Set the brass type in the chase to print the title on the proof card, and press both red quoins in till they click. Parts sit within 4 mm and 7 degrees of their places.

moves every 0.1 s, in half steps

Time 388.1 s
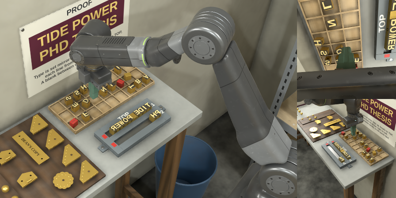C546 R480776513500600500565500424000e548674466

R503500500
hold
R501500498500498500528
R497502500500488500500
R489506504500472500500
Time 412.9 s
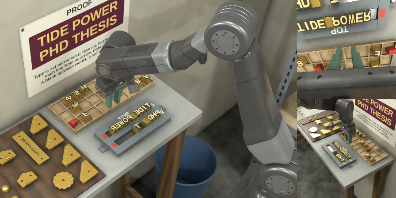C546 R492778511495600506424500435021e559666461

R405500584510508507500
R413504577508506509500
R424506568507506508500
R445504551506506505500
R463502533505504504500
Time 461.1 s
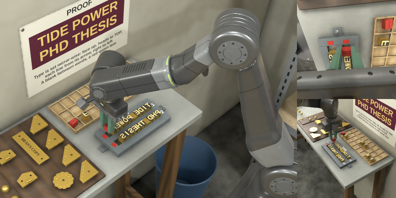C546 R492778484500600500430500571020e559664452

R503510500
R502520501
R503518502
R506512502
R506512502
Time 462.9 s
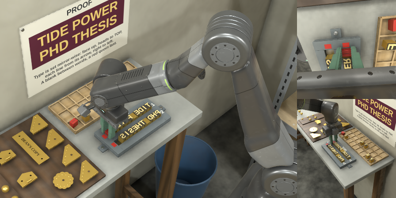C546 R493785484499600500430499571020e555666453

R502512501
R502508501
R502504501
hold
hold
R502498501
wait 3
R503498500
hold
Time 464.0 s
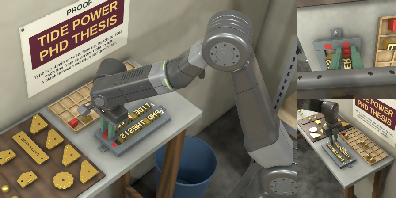C546 R493785484499600500430500571020e556666453

hold
hold
R503498500500500500510
R503498500500500500508
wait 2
R502496501
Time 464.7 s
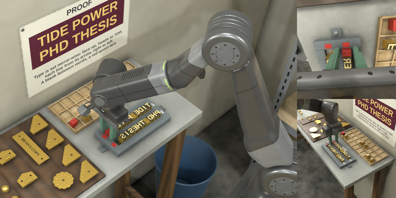C546 R493785484500600500430500571028e556666453

R502484501
R500472500500498500500
R496472502500488500500
R488478506500474500500
R476484509500454500500
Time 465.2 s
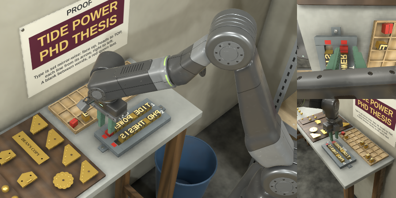C546 R491779485500600500421500561028e558665452

R466488512500436500500
R459494515500422500500
R455496517500414500500
R454498518500412500500
R454498518500412500500
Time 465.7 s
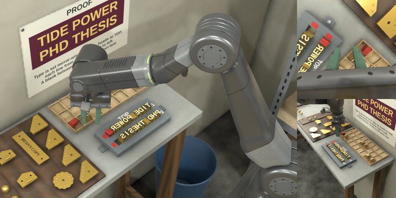C546 R479778489500600500400500491028e550670455

R455498517500410500500
R454500515500412500500
R456504515499418502500
R465508514499430502500
R476508509502448501500
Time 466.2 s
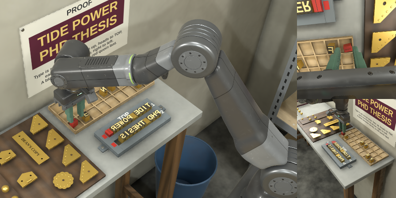C546 R467780493500600499432500427028e542677458

R485504506502466501500
R493500502
R502500501500496500500
R503498500
hold
R503502500
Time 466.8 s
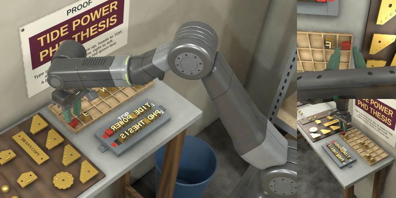C546 R466780494500600500440500420028e540679458

R503512500
R503522500500502500500
R503522500
R503516500
R503508500
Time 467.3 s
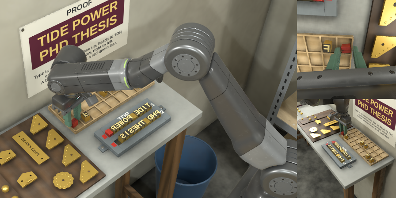C546 R466785494500600500439500420028e538680458

hold
hold
R500496500499500502472
hold
R503498500
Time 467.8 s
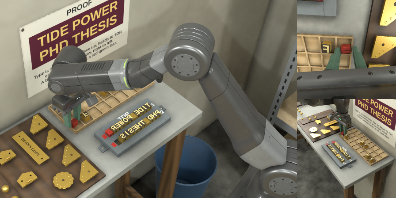C546 R466785494500600499439499420028e538680459

hold
hold
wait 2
R502484501
R502462501
R510456497500494500500
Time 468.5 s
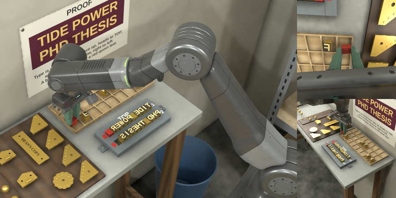C546 R466782494500600500439499420020e539679458

R519468492500482500500
R532480484500462500500
R548484476500442500500
R564488468500426500500
R573494465500416500500
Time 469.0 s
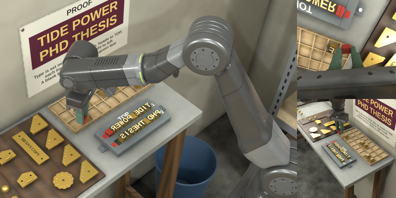C546 R475776489500600500476500403020e548671455

R577498463500410500500
R577498460500408500500
R573500462500412500500
R567506467501420498500
R554510475501438498500
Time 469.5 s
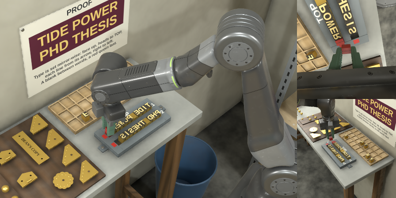C546 R495777479500600500553500416020e562662449

R536508482500458500500
R520504490498476499500
R508500496
R503500500500498500500
hold
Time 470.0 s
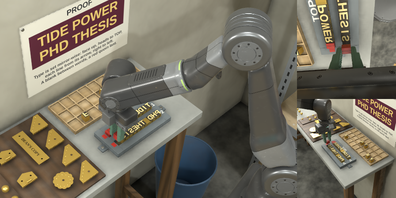C546 R499778476500600500570500429020e565661448

hold
R503506500
R504518501
R504520501
R505514504
R505512504
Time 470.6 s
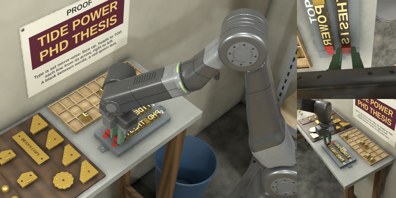C546 R500782477500600500570500429020e563662449

R503516502
R503512500
hold
R503500500
hold
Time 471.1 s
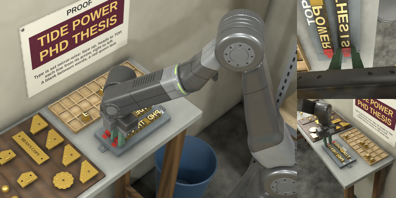C546 R500785477500600500570500429020e561663449

hold
R502502501
R502512501
R503518500
R503524500
R503526500
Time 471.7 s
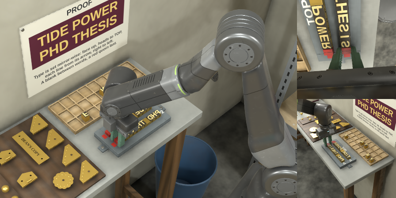C546 R500785477500600500570500429020e561663449

hold
R503520500
R503514500
R503510500
R503506500
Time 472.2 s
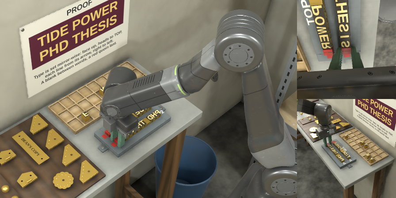C546 R500785477500600500570500429020e561663449

R503504500
hold
hold
R502498501500500500500
hold
hold
hold
R502500501500500500514
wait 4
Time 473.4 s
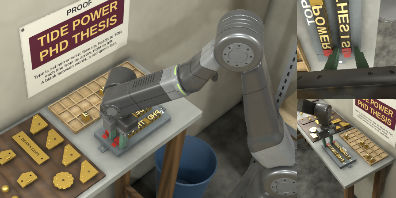C546 R500786477500600500570500429034e561663449

R501498498
R501496498
R503484500
R504470501
R505468504500510500500
R507478508498520499500
